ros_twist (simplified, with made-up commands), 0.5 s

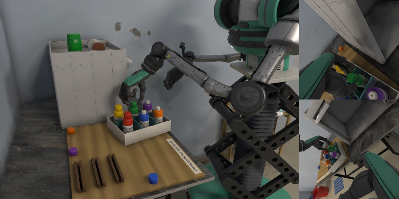R 305 -161 834, -4 98 -20, 93 -3 -37, 96, tips 15 -12 123, 21 106 124, 4 106 125, -13 107 122, -28 104 102. L 523 58 815, -1 1 -100, -100 1 1, 29, tips 15 -25 124, 23 -70 126, 6 -68 125, -10 -40 66, -22 -39 59. Base. Camera 528 879 1146, -8 -93 -37, -100 8 1

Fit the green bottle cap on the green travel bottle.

right_twist: {linear: {x: 0.000, y: 0.000, z: 0.000}, angular: {x: 0.00, y: 0.00, z: 0.00}}
right_gripper: {position: 0.096}
right_thumb: {thumb_x: 0.000, thumb_y: 0.000, thumb_z: 0.000}
right_index: {index_x: 0.000, index_y: 0.000, index_z: 0.000}
right_middle: {middle_x: 0.000, middle_y: 0.000, middle_z: 0.000}
right_ring: {ring_x: 0.000, ring_y: 0.000, ring_z: 0.000}
right_little: {little_x: 0.000, little_y: 0.000, little_z: 0.000}
left_twist: {linear: {x: 0.001, y: 0.000, z: -0.002}, angular: {x: 0.00, y: -0.02, z: 0.00}}
left_gripper: {position: 0.004}
left_thumb: {thumb_x: 0.002, thumb_y: -0.027, thumb_z: -0.010}
left_index: {index_x: -0.001, index_y: 0.010, index_z: -0.005}
left_middle: {middle_x: 0.000, middle_y: 0.011, middle_z: -0.006}
left_ring: {ring_x: 0.000, ring_y: 0.000, ring_z: -0.005}
left_little: {little_x: 0.000, little_y: -0.001, little_z: -0.004}
cmd_vel: {linear: {x: 0.000, y: 0.000}, angular: {z: 0.000}}
